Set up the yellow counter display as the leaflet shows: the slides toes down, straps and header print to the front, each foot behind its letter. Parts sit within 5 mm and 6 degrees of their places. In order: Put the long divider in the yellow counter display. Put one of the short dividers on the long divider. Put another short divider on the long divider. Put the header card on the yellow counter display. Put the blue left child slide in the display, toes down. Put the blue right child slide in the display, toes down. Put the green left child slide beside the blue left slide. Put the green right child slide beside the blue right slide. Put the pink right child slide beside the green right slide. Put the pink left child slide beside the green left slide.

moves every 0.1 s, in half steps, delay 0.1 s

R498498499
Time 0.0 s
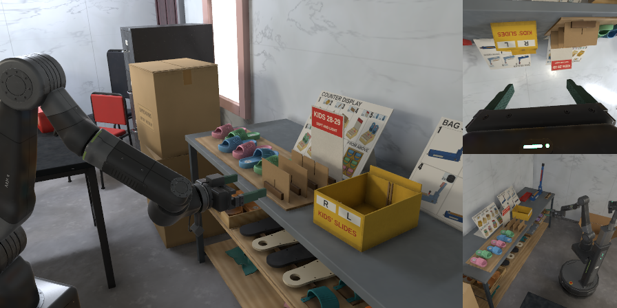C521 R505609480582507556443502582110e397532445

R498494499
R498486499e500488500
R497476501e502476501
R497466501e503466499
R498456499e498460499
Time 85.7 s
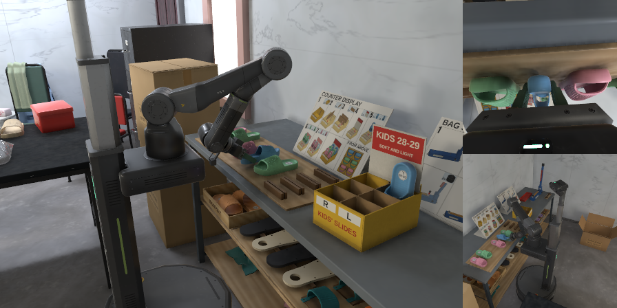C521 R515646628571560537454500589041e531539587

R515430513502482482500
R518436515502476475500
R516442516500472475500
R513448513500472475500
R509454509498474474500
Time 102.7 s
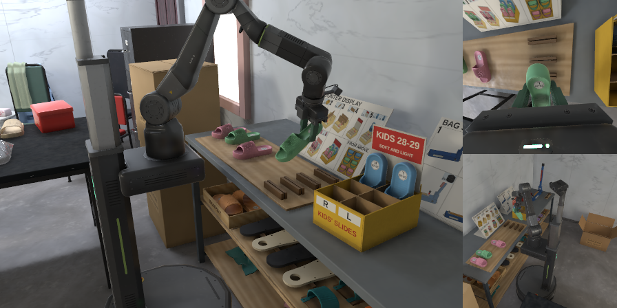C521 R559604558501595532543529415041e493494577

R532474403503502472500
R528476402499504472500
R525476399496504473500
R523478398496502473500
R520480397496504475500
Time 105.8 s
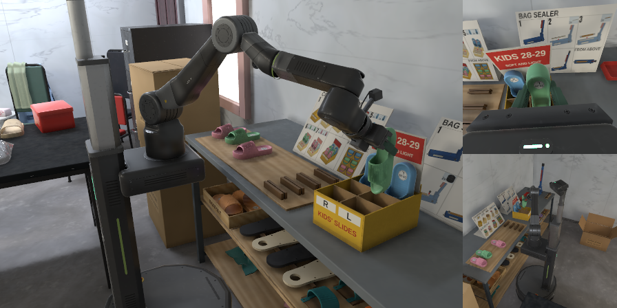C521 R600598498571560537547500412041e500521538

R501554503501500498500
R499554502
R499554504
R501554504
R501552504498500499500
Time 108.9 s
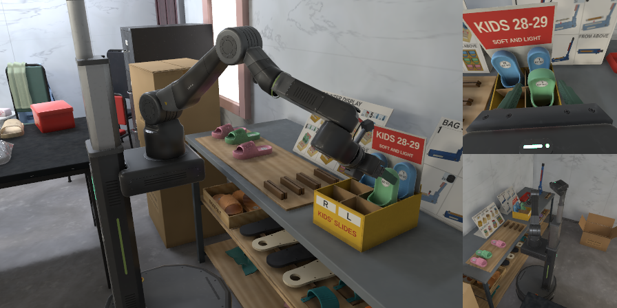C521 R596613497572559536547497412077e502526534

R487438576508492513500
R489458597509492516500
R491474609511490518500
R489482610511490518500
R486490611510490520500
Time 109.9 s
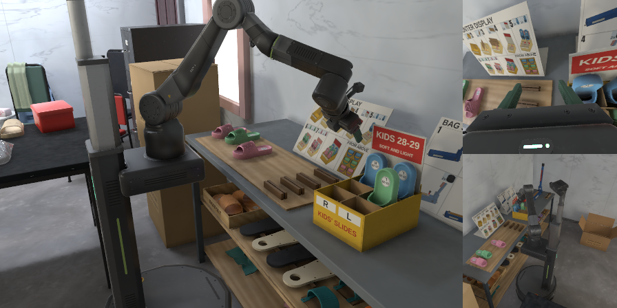C521 R588600551542571557556530422077e499504560

R465506606503490522500
R461508605503490522500
R457508604503490524500
R453510602500490525500
R451510602500490525500
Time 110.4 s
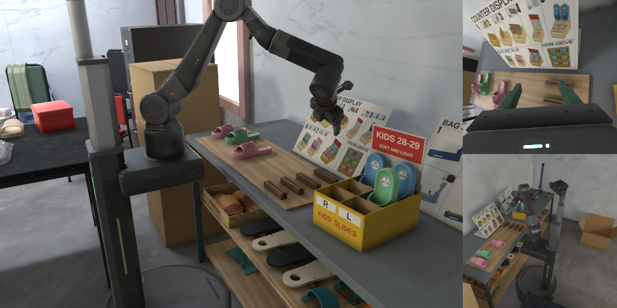C521 R576603583518577562554545429077e499498578

R452510600497490527503
R451512597495490528500
R448514599493490527500
R450516599491490527500
R453518598489490528500
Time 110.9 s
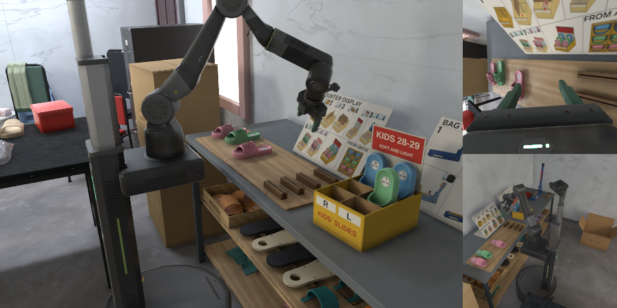C521 R563607611492581558547554430080e500497593

R455518597487490527500
R457520597485490527500
R463524597481492525500
R470524597479492525500
R472526598478490522500
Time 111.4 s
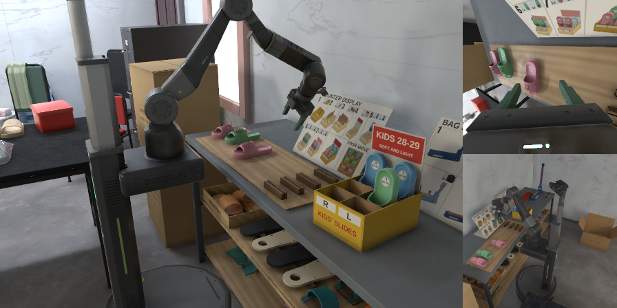C521 R553614638466584542539553425080e503501612

R474528597477490520500
R475528595475492517500
R475528595474494515500
R475530595473494512500
R473532592472494509500
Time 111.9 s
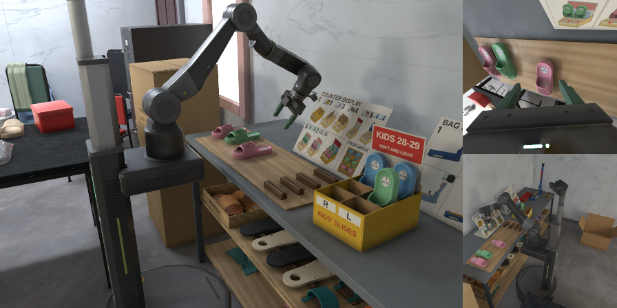C521 R546622665450585517537539416080e506513635

R472532592473494506500
R468532590473494504500
R465534587472494503500
R461536586470496501500
R458536581473496497500
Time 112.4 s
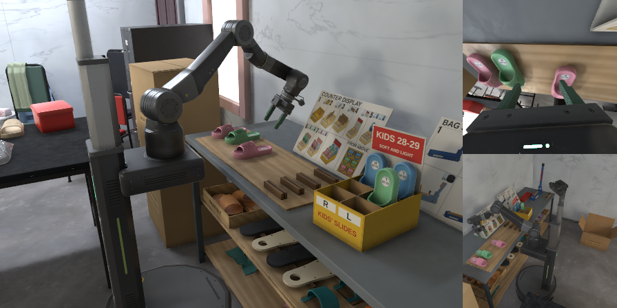C521 R538632690446584490541516410080e503528658

R457534572476496496500
R463530555482498496500
R473526535489498496500
R487512515
R495502503498500499500
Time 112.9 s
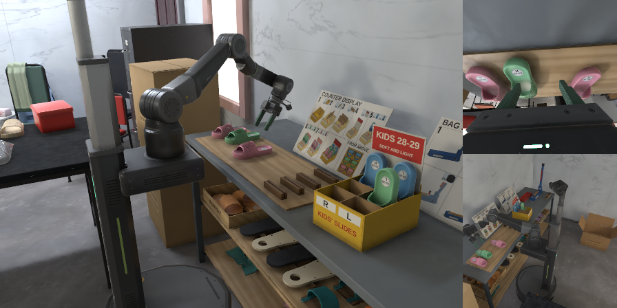C521 R529639704449583476544500410080e497539671

R499498497
hold
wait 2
R499498496
R500498494
hold
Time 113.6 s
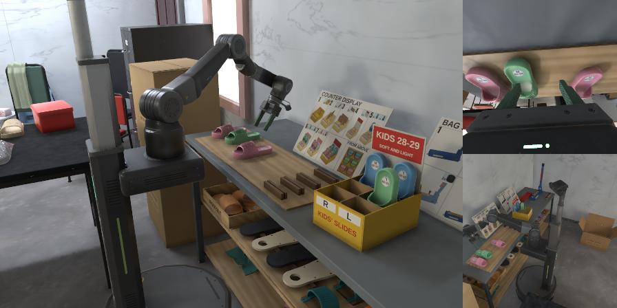C521 R529639704449583475543500410080e497539671

hold
hold
B500503500
B500514501
B501527501
B502534501
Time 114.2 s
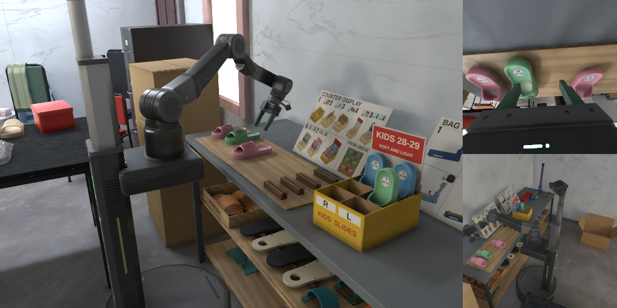C521 R528639706449583476544500410080e495539676

B501530501
B500517501
hold
hold
hold
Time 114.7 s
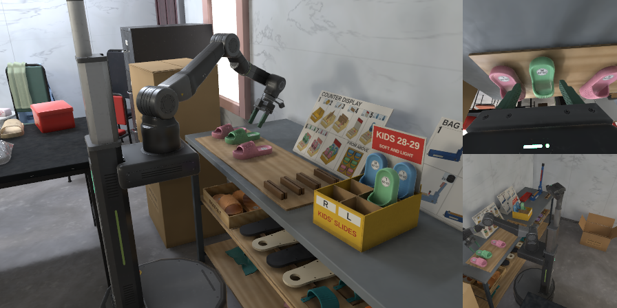C521 R524639717450583475544500410080e492538684

hold
R497498501
hold
hold
hold
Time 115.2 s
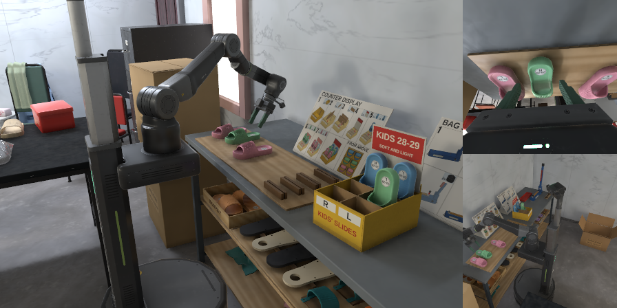C521 R524639717450583475544500410080e492539684

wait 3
R481516487
R465536478500502500500
R463546477
R468548481503502499500
R475544485
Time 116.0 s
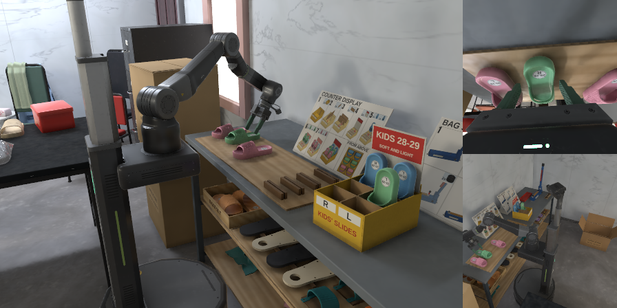C521 R517647713449583476543500410080e491538684

R484536491
R493522496
R497506497500500500500
hold
R499496497500500500460
R501498498500500500460
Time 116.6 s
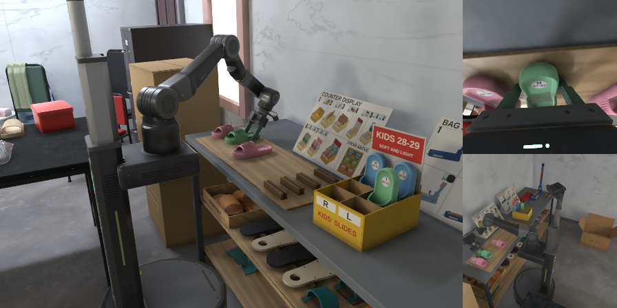C521 R514654712449583477542500409080e491540686

R501498498500500500460
R499498497
hold
R499498497500500500472
hold
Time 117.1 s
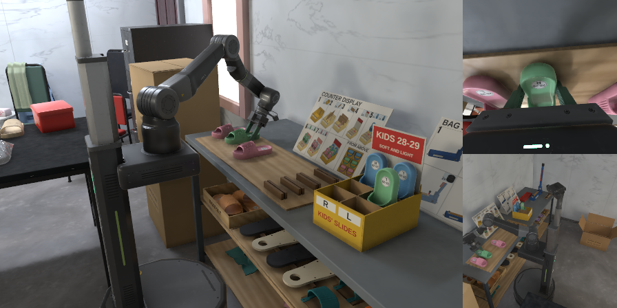C521 R515654712449583476542500409058e491540686

hold
hold
hold
hold
hold
R499498497500500500495
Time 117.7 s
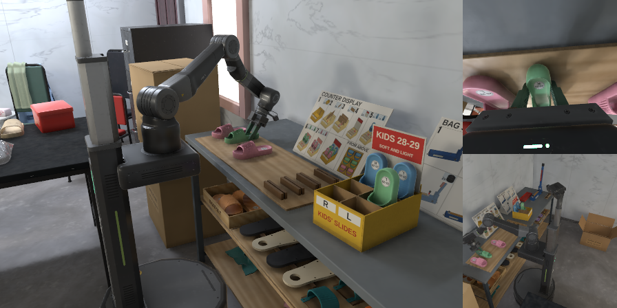C521 R515654712449583476542500409041e491540686

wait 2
R499474497
R499448496
R506434487504500499500
R515434475506502500500
R525434451512502502500
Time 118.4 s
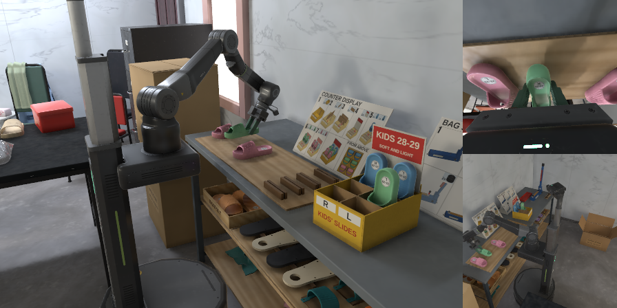C521 R516643710450584478542502409041e489530681

R534436431518502504500
R537440420520504503500
R534446417519504500500
R529452413520504498500
R526454410520504496500
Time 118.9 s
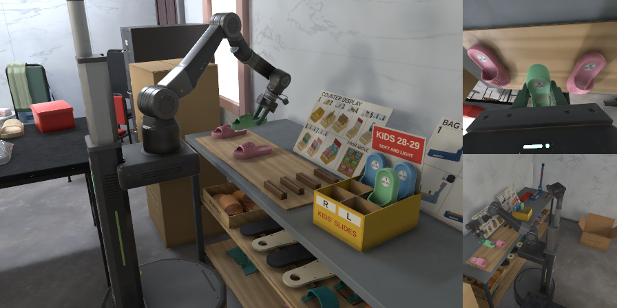C521 R525627691448585494539518410041e493513661

R525456407521504494500
R521458406522502492500
R517460405522502492500
R513460403520504490500
R511462403519504487500
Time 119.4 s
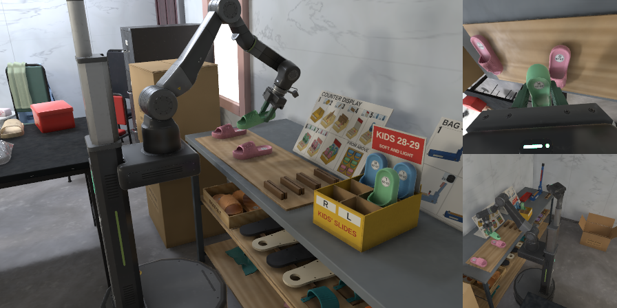C521 R531616665454588515538534414041e491499638

R510464402519504487500
R511466403518504485500
R513468403516504482500
R516470402517504480500
R518470401515504480500
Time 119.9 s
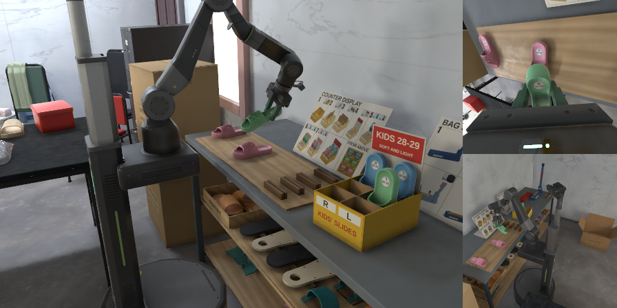C521 R535607638469589533540544420041e484490618

R525472401512504477500
R528476402510504476500
R533478401509504478500
R535478400508504477500
R535480400504504476500
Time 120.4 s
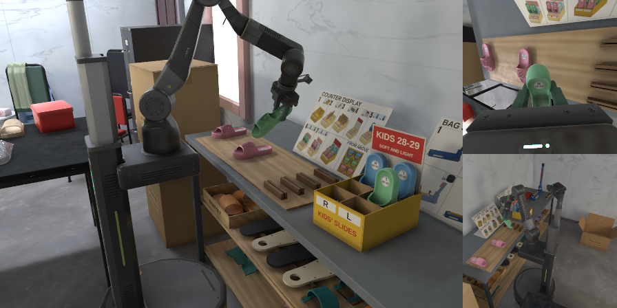C521 R543600610490589544547543423041e480488603

R535482402502504475500
R534486399501504477500
R532486399499504478500
R530488398499504478500
R528488398497504478500
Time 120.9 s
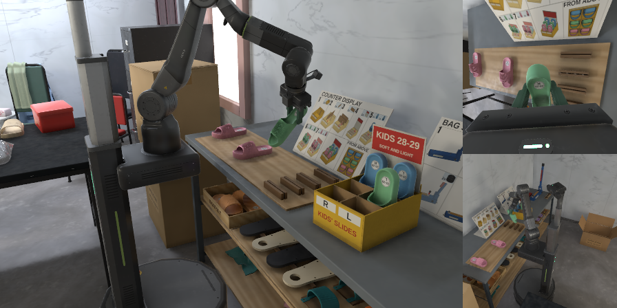C521 R553596581511588546553534422041e480489590

R525490394494504479500
R518492394494504481500
R515492393494504481500
R511492392494504481500
R506492392491504482500
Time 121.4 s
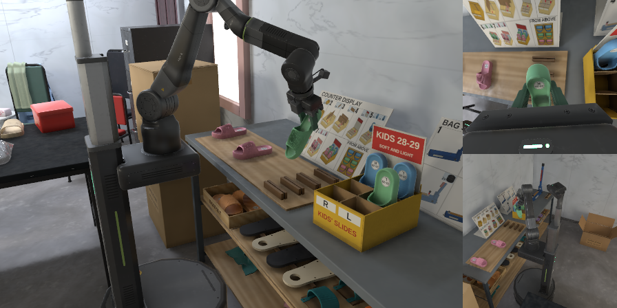C521 R559594551529586541555520419041e481493577

R502494393491504484500
R499496396491504484500
R497498402491504484500
R497502421491504489500
R499504447494502492500
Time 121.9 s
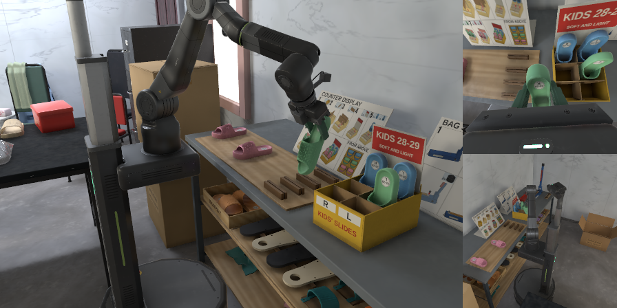C521 R560593522543584533554505416041e480499564

R498504474
R498500493
hold
hold
hold
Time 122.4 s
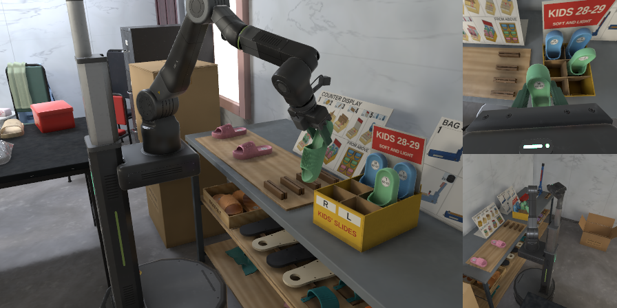C521 R560594517545583531554502416041e480500562

hold
R499498504
R498498506
hold
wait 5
R515496499503500492500
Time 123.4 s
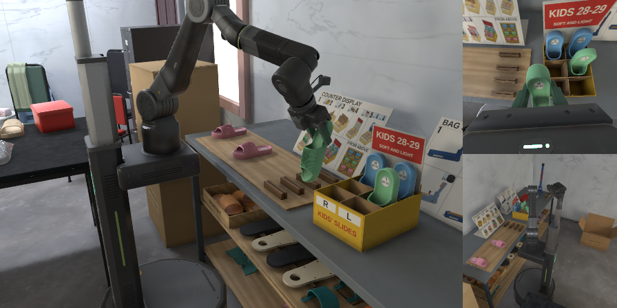C521 R560594518545584531554502416041e480500563

R535494495508500484500
R553494492514502477500
R566492492516502472500
R573492497516500472500
R573494501515500473500
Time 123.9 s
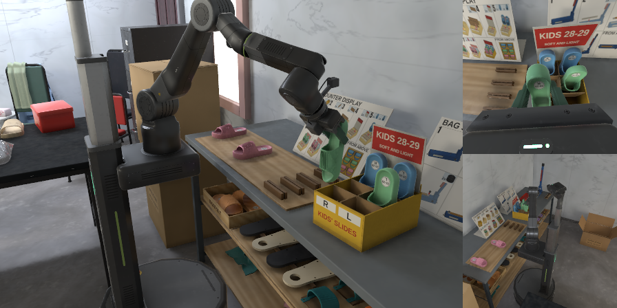C521 R575593516561568540554501416041e486508556

R570506513511500480500
R561520520506500489500
R539536517502500494500
R515548507
R501554503
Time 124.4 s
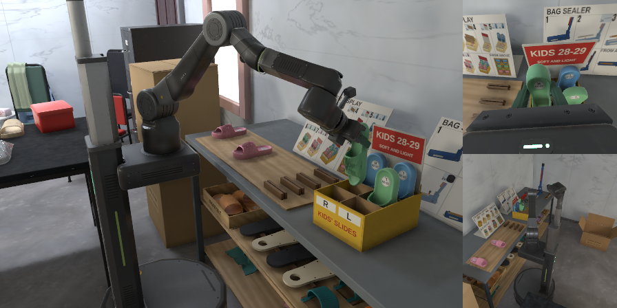C521 R589601519568559544554500416041e493517552

R497554503
R499556502
R501554503502500501500
R501552503
R502548501
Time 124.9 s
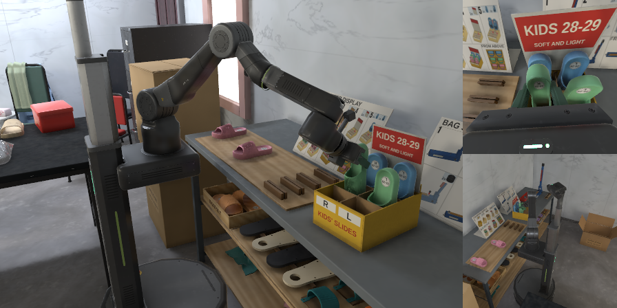C521 R589616519567559544554501416041e498525549

R502542501502500501500
R502536501
R502526501502502501500
R500516500
R497506501
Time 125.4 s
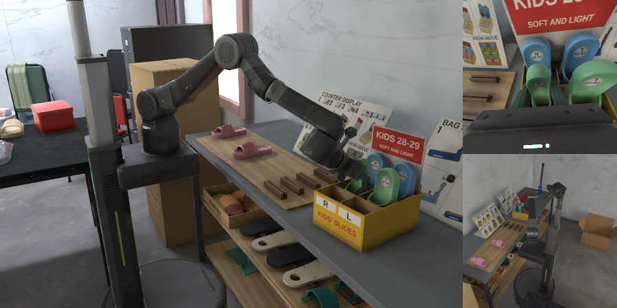C521 R590625519567559545554503416041e500531547

R497504501
R497504501499500502500
hold
hold
R497504501499500502535
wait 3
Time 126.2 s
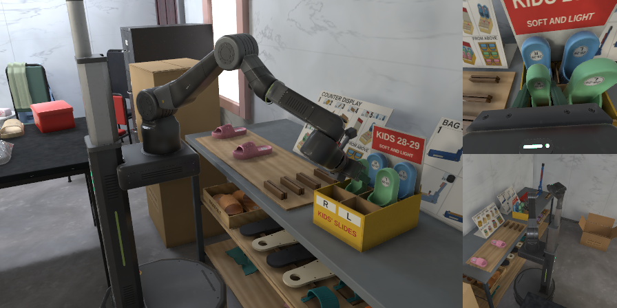C521 R590626518567559545554503416060e500532546

hold
hold
hold
hold
hold
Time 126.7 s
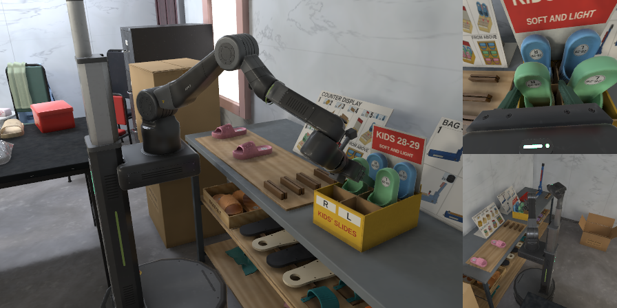C521 R590626519567559545554503416076e500532546

hold
R489480496
R479460493
R472442489
R472430489502498501500
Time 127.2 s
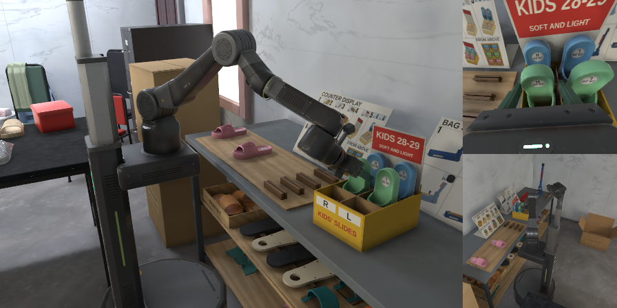C521 R587619517567559545553503416076e497527547

R476420509503496505500
R481420538505496510500
R484436573509492518500
R486460599511490523500
R489482610510490527500
